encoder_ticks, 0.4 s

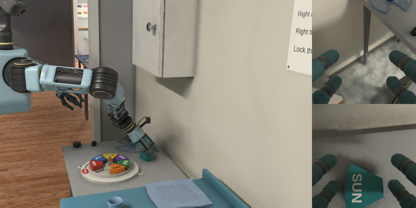R joints 92 40 -128 98 -146 56 19, 583 -246 898, 62 -21 -75, -32 -95 0, 63, tips 19 -40 131, 19 40 131, -19 39 131, -19 -39 131. L joints 17 102 -47 127 129 -15 33, 429 267 1002, 52 -57 -64, -74 -67 0, 58, tips 19 37 131, 19 -37 131, -19 -37 131, -19 37 131. Torso joints 771. Base. Camera -174 -1473 1490, 52 82 -26, 85 -53 3
3090,2503,595,3165,392,2684,2259,63,19,-40,131,19,40,131,-19,39,131,-19,-39,131,2243,3210,1515,3493,3518,1872,2426,58,19,37,131,19,-37,131,-19,-37,131,-19,37,131,771,0,0,2048

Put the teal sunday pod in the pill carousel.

3076,2497,594,3154,381,2679,2267,63,19,-40,131,19,40,131,-19,40,131,-19,-40,131,2243,3210,1515,3493,3518,1872,2426,58,19,37,131,19,-37,131,-19,-37,131,-19,37,131,771,0,0,2048
